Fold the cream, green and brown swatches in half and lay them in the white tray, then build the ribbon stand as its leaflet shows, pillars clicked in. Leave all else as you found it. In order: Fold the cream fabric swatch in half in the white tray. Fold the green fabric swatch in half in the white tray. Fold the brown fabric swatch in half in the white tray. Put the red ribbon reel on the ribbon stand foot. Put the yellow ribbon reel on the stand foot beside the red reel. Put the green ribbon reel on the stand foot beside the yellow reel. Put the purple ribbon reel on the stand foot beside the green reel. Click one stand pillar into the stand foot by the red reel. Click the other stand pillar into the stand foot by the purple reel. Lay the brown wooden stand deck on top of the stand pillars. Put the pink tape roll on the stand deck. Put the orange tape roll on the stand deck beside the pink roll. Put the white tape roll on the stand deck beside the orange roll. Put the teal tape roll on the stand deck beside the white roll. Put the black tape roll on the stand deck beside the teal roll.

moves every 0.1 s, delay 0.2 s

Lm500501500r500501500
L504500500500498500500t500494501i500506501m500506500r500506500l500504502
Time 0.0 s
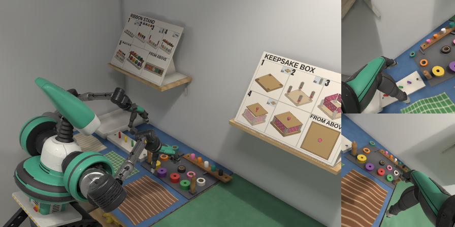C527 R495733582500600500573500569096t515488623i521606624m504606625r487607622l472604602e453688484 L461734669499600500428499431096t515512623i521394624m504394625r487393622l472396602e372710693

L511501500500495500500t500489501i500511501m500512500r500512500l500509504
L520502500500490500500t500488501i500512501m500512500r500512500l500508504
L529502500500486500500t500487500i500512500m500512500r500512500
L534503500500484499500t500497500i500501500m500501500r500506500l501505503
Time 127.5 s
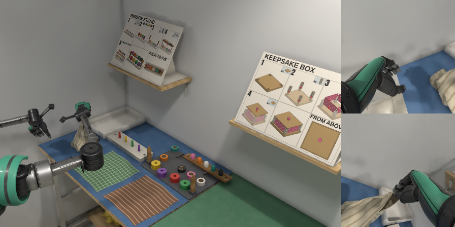C527 R382738703501583556466448578000t514541624i522549625m504550625r488547622l473549609e420719578 L336757682529593524569497428041t515481625i521425626m504425625r487425622l473423609e265717611

hold
R502503503499498499500 L498496498499501501500
R504508506499497499500 L496492497498501502500
R507513509499496499500 L494487496497500504500e499489498
R510517511499495499500 L493485495496500505500
R512518513499494498500 L493483494496501506500
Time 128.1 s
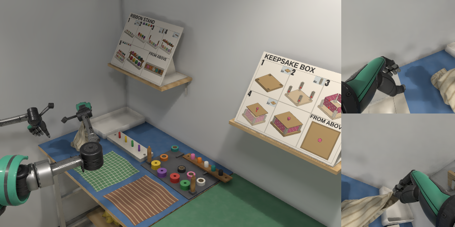C527 R384741705500584555462449577000t514541624i522549625m504550625r488547622l473549609e419720580 L335754681527594521569497428041t515481625i521425626m504425625r487425622l473423609e265715611

R512519514499494498500 L492483494495501506500
R511518514498494498500 L491482494495501506500
R513518514498493498500 L491482494496501506500
R514517515497493498500 L491481493496501506500e503484497
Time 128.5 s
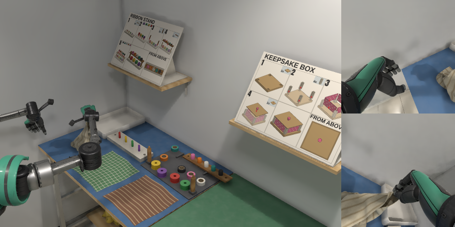C527 R388749711497585553454452575000t514541624i522549625m504550625r488547622l473549609e416723585 L331747679519597515568498427041t515481625i521425626m504425625r487425622l473423609e266711610

R515516516496493498500 L492482493495501506500e505480495
R515515516495492497500 L491481493495501506500
R515515515495492498500 L491482493496501506500
R512514512496494498500 L492484495496500505500
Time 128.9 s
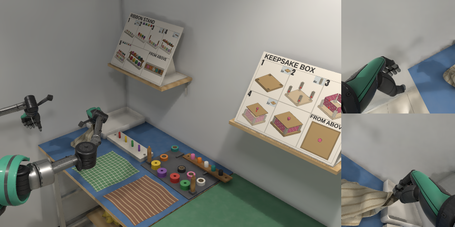C527 R394755717493588547445457572000t514541624i522549625m504550625r488547622l473549609e407728595 L327740676511599509567499426041t515481625i521425626m504425625r487425622l473423609e267704608

R508511507497496499500 L495489496497500504500
R504506503499498499500 L498494497
L499497499
hold
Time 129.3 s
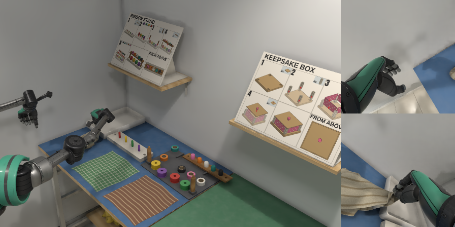C527 R396760720490590543439460569000t514541624i522549625m504551625r488547622l473549609e392726606 L325735674505600505567500426041t515481625i521425626m504425625r487425622l473423609e268701607

hold
R501499500
hold
L500500499
hold
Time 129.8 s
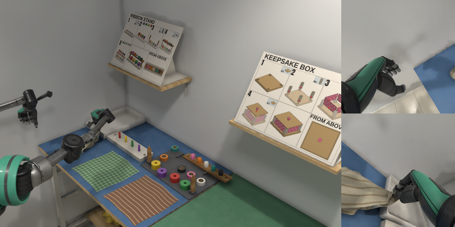C527 R397760720491590543439461569000t514541624i522549625m504551625r488547622l473549609e392726606 L325735674505600505567500426041t515481625i521425626m504425625r487425622l473423609e268701607

R499499501e485495509
R498499501e486494508 B501499499
R494500500499499500500e503500497 B501497499
R495500499e519506489 B502495498
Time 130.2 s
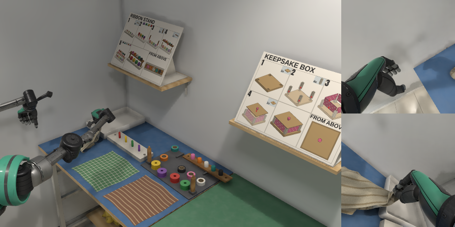C527 R396760720490590543439460569000t514541624i522549625m504551625r488547622l473549609e388724608 L325735674505600505567500426041t515481625i521425626m504425625r487425622l473423609e268701607

R492502497e521507489 B502494498
R490498498e517504490 B503493497
R487498497501499500500 B504492497
R485499497 B505491497
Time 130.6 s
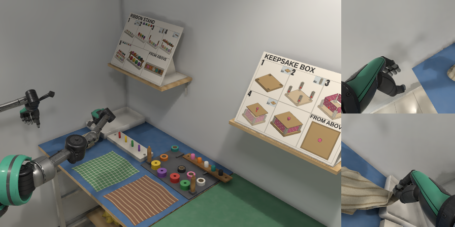C527 R397760720491590542439461569000t514542624i522549625m504551625r488547622l473549609e398726604 L329735675505600505567500425041t515481625i521425626m504425625r487425622l473423609e271701609

R484500498500499500500 B505490496
R482500498500499501500 B505489495
R482498497500498501500 B505488495
R480499496 B506487495
